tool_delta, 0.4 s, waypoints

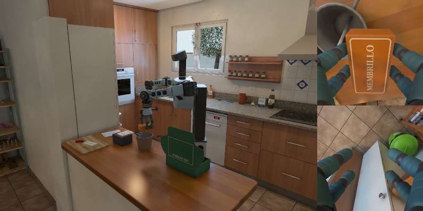R -97 490 2079, -1 100 2, -7 2 -100, 46, tips 18 -31 131, 19 31 131, -19 31 131, -19 -31 131. L -85 485 1433, 0 100 1, 45 0 -89, 50, tips 19 33 131, 19 -33 131, -19 -33 131, -19 33 131. Base. Camera 1627, 0 23 97, 100 1 0

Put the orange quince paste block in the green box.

R500499500500500500501t500500500i500499500m500500500r500500500 L501499499500499500485t500491499i500515497m500515497r500485497 B420502620
